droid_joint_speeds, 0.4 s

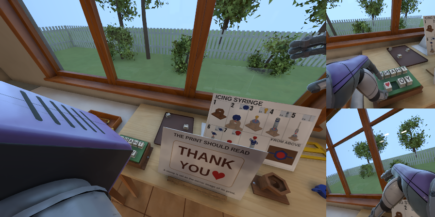R joints 72 39 -21 118 -92 64 -127, 428 -34 492, -11 85 -52, 89 32 33, 96, tips 15 -12 123, 21 106 124, 4 106 125, -13 107 122. L joints -45 17 65 127 91 -65 -5, 155 412 126, 18 -47 -86, -93 -36 0, 20, tips 15 -23 124, 15 -71 126, 6 -43 74, -10 -40 66. Torso joints 515. Base. Camera 99 51 560, 60 46 -65, 61 -79 0

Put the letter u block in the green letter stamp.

[0.00, 0.00, 0.00, 0.00, 0.00, 0.00, 0.00, 0.00, 0.000, 0.000, 0.000, 0.000, 0.000, 0.000, 0.000, 0.000, 0.000, 0.000, 0.000, 0.000, 0.25, 0.25, -0.18, 0.05, -0.13, 0.13, -0.02, 0.80, 0.000, 0.000, 0.000, 0.000, 0.000, 0.000, 0.000, 0.000, 0.000, 0.000, 0.000, 0.000, 0.000, 0.000, 0.000, 0.000]
